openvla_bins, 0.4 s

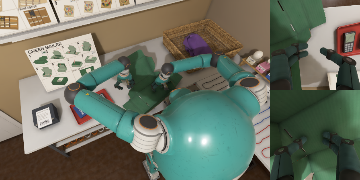R 166 -15 1121, -10 46 88, -93 26 -24, 43, tips 0 -32 144, 12 28 146, -12 28 146. L -66 -14 1016, -3 54 84, -95 25 -20, 29, tips 0 21 136, 12 -25 137, -12 -25 137. Base. Camera 936, 2 -56 -83

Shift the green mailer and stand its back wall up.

128 128 128 128 128 128 81 128 128 128 128 128 128 128 128 128 100 134 156 159 139 124 98 128 122 120 128 133 122 128 133 122 128 128 128
